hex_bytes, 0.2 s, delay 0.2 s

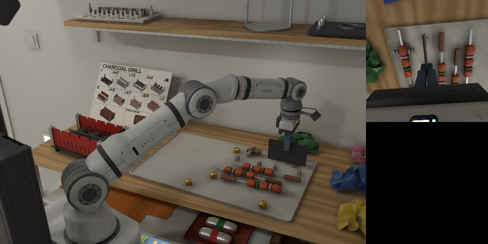R 361 665 1207, 0 100 0, -48 0 -88, 3. Base. Camera 1638, -1 42 91, 100 3 0

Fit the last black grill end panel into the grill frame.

5CB84B740807805715FFF800800800
